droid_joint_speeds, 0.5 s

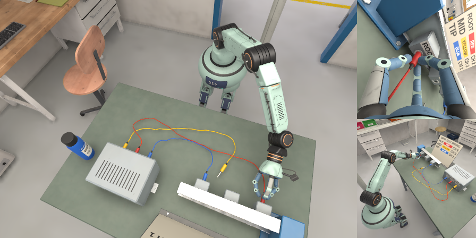R joints -37 54 70 72 -36 5, 710 389 79, 91 2 -42, 23 -86 45, 17, tips 0 -20 145, 10 6 143, -13 10 145. Torso joints 292. Base. Camera 955 168 1005, -43 -24 -87, -38 92 -7

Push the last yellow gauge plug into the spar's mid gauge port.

[-0.02, -0.16, 0.18, 0.04, -0.03, 0.01, 0.77, 0.000, -0.011, 0.004, 0.019, 0.011, 0.003, -0.013, 0.006, 0.003, 0.000, 0.000, 0.000, 0.000]
